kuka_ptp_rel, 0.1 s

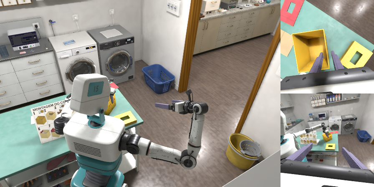R joints -2 83 69 99 -40 102 -1, 293 -361 510, 46 76 -45, 75 -61 -27, 128. L joints 78 25 -65 68 -114 95 35, 621 187 126, 18 -1 -98, -4 -100 1, 36. Torso joints 392. Base. Camera -697 -504 1348, 76 23 -61, 30 -95 1

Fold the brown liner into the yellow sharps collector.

L: PTP_REL {A1 0.12, A2 0.10, A3 0.07, A4 0.28, A5 0.10, A6 0.25, A7 0.15}
